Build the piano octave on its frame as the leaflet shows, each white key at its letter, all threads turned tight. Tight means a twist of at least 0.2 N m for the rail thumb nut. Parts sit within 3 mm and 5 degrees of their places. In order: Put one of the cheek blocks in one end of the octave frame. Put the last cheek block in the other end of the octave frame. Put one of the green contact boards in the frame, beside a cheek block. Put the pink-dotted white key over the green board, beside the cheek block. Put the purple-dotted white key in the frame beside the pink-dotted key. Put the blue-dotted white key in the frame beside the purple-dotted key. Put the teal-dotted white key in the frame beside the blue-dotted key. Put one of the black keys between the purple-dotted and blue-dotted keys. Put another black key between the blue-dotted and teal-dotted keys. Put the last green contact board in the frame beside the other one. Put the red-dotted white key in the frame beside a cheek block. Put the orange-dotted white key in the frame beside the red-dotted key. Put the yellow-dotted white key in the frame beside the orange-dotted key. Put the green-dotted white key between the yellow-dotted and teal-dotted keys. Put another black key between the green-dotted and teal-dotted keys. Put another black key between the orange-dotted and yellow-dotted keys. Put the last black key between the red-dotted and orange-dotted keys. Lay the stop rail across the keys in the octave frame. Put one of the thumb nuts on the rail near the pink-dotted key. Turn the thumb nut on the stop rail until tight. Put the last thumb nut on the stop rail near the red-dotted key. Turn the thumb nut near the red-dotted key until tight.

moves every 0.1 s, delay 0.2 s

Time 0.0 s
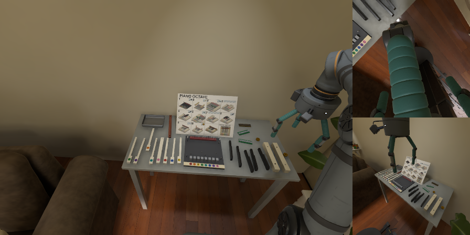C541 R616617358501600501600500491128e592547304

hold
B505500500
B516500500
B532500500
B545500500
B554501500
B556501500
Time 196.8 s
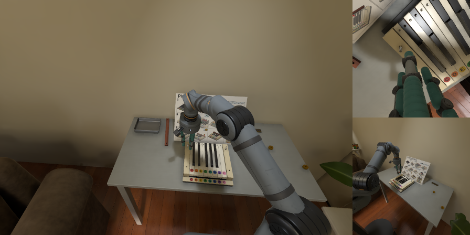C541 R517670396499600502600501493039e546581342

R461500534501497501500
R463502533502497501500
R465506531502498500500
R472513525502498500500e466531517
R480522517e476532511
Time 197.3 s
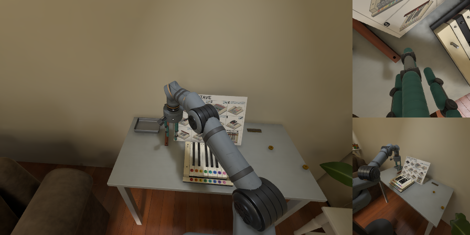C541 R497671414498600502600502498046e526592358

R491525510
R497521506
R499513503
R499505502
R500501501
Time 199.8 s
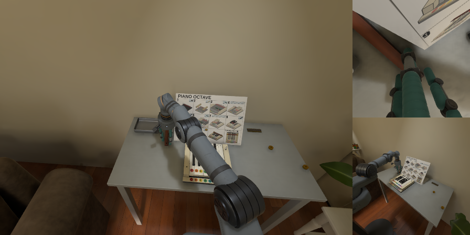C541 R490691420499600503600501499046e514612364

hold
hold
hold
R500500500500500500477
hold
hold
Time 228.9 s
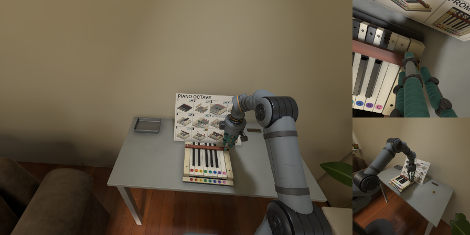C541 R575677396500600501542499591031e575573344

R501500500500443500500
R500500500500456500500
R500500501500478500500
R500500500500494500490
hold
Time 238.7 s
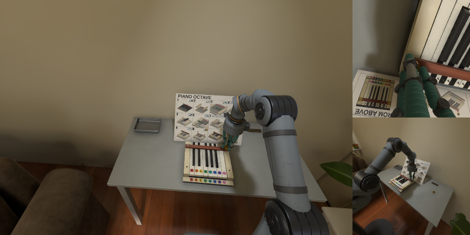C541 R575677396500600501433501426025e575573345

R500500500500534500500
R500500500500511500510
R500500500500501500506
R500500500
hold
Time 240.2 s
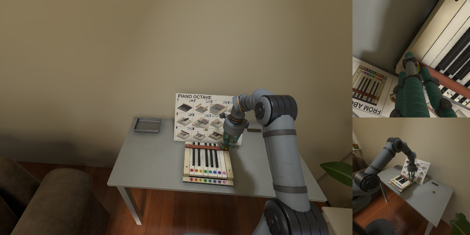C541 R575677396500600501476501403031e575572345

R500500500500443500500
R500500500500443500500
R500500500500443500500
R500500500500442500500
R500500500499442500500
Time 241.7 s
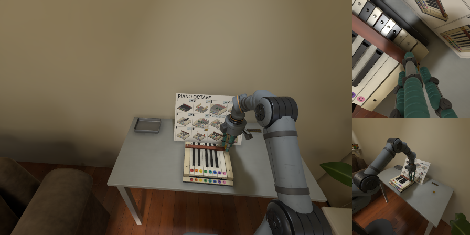C541 R575677396500600501511499599031e575573345

R500500500500467500500
R500500500500489499490
hold
hold
hold
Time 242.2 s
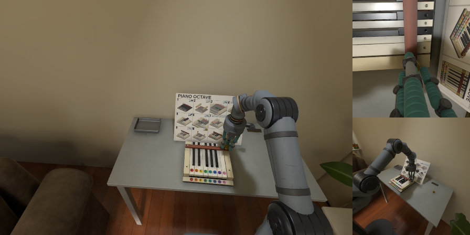C541 R575677396500600501442499581029e575574344

hold
hold
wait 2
R502500500500524500500
R502500500500549500500
R502500500500558500500
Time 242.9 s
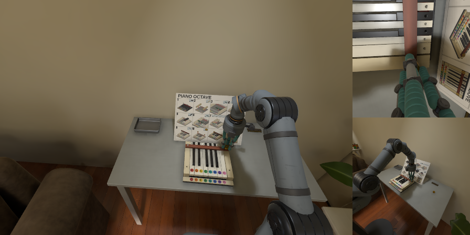C541 R575677396500600501442499581025e575574344

R501500500500558500500e501502500
R501500499500558500500
R501500499500558500500
R501500499500558500500
R501500499500559500500
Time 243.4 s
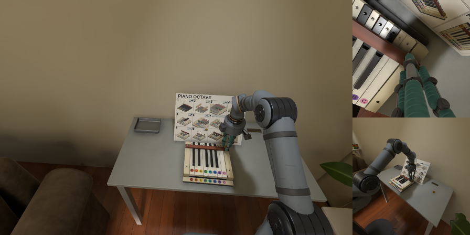C541 R575678396501600501537499593025e575574344

R501500499500559500500
R501500499500558500500
R501500499500558500500e502502498
R501500499501558500500
R501500499501558500500
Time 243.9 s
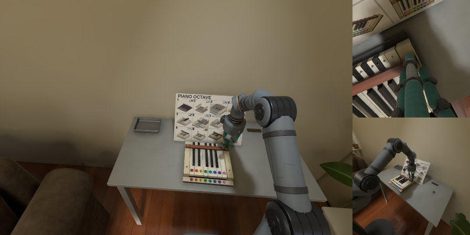C541 R575678396500600500600500510025e575573345

R500500500500558500500
R500500500500558500500
R500500500500557500500
R500500500500557500500
R500500500500558500500
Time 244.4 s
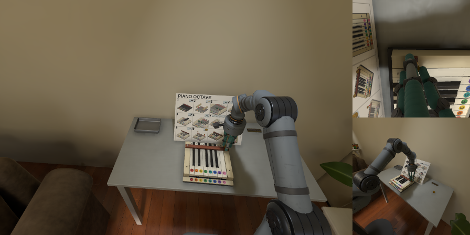C541 R575678396500600501554501416025e575573345

R500500500500558500500e501502499
R501500500500557500500
R501500500500557500500
R501500500500558500500
R501500501500558500500
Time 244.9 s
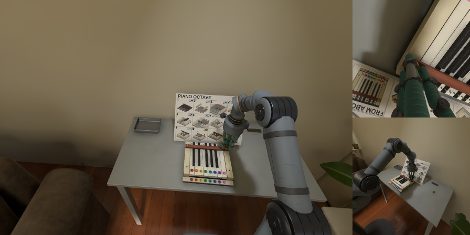C541 R575678396500600501450501413025e575574345

R501500501500553500500
R501500501500533500500
R501500500500512500510
R501500500500502500506
hold
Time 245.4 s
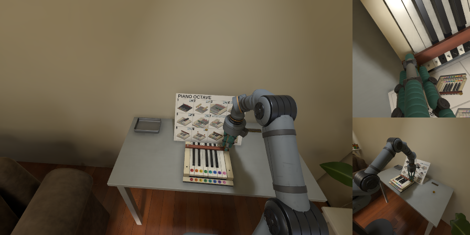C541 R575678396500600501401500489025e575573345

R500500500
R500500500500496500500
R500500500500475500500
R500500500500454500500
R499500500500444500500
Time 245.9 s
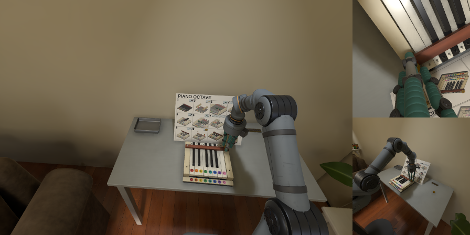C541 R575678396500600501401500488031e575573345

R500500500500443500500
R500500500500443500500e501502498
R500500500500442500500
R500500500500442500500
R500500500500443500500
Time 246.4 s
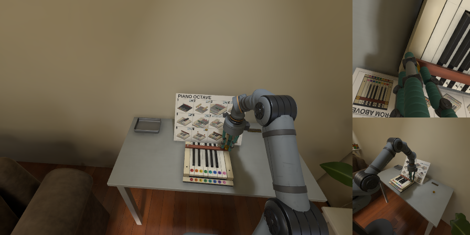C541 R575678396500600501455501411031e575573345

R500500500500443500500
R500500500500442500500
R500500500500443500500e502504498
R500500500499443500500
R500500500499443500500
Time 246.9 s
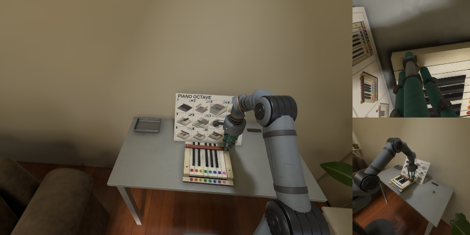C541 R575678396501600501559501419031e575573345

R499500500500443501500
R500500500500442501500
R501500500500442500500
R500500500500443500500
R499500500500443500500
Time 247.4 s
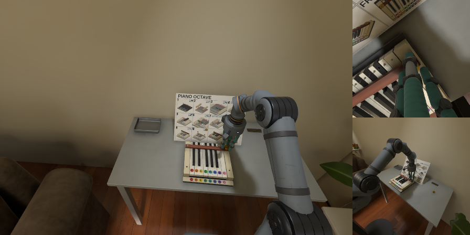C541 R575678396500600501599500515031e576574344

R500500500500443500500
R501500500500442500500
R500500500500442500500e501503500
R500500500500443499500
R500500500500443499500
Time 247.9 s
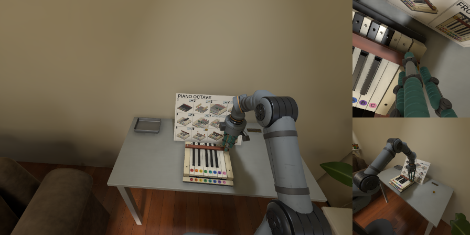C541 R575678396500600501532499595031e575573345

R500500500500447500500
R500500500500467500500
R500500500500488500482
hold
hold
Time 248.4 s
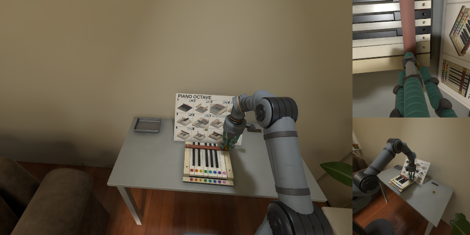C541 R575678396500600501443499582031e575574344

hold
hold
hold
hold
hold
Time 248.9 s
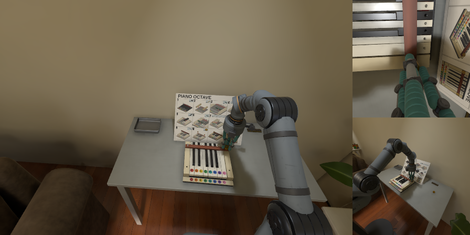C541 R575678396500600501442499581024e575574344

R500500500500522500500
R500500500500545500500
R500500500500553500500e501503499
R500500500500553500500
R501500500500553500500
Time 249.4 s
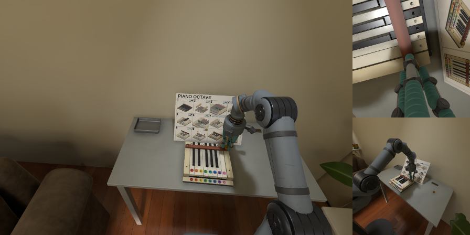C541 R575678396500600501472499596024e575574345

R500500500500553500500
R500500500500553500500
R500500500500553500500
R501500500500553500500
R501500500500553500500
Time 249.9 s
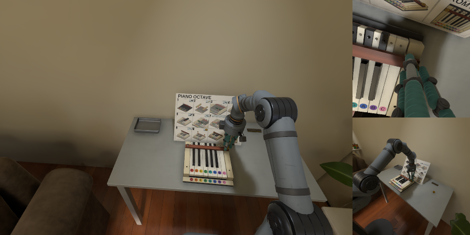C541 R575678396500600501566499575024e575574345

R501500500500553500500
R501500500500553500500e501501499
R501500500500553500500
R501500500500553500500
R501500500500553500500
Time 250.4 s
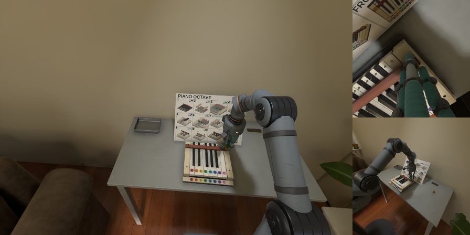C541 R575678396500600501599500485024e575573345

R501500500500553500500
R501500500500553500500
R501500500500553500500e501501499
R501500500500553500500
R502500500500553500500
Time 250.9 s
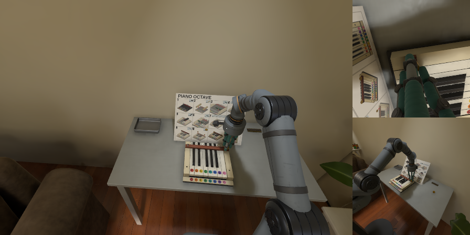C541 R575678396500600501540501408024e575573345

R502500500500553500500
R501500500500553500500
R501500500500553500500e501501499
R501500500500551500500
R500500500500482500500
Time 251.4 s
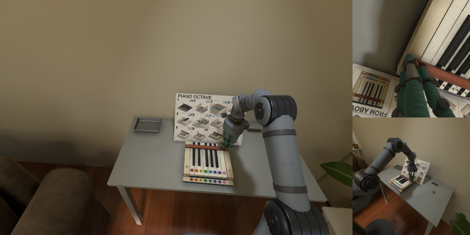C541 R575678396500600501444501417024e575573345

hold
hold
R500500501
hold
R500500501500501500500
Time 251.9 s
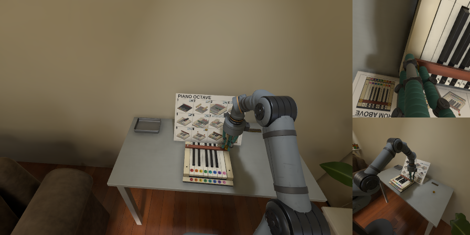C541 R575678396500600501440501420024e575573345

R500500501500506500500
R500500501500509500500
R500500501500507500500
hold
hold
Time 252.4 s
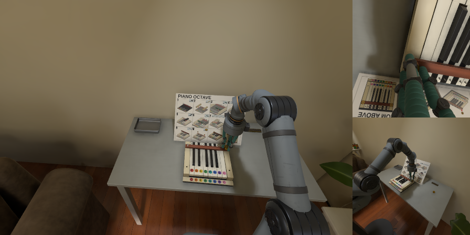C541 R575678396500600501435500424024e575573345

R500500501501502500510
hold
hold
hold
R499496499
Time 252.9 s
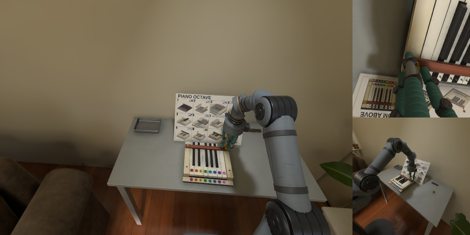C541 R575678396500600502434501425034e575573345

R500488499
R506483501500500500509
R519483504
R532488506501500499500
R543494508502500498500
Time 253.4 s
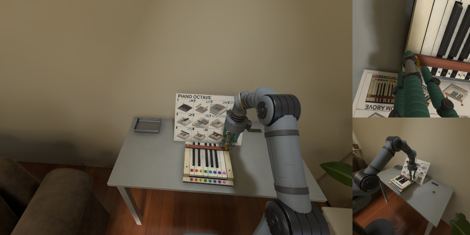C541 R577673396500600502434501425038e576571344

R549498508502500498500
R550500509502500498500
R550500509503501497500
R550499509503500497500
R550499509503500498500
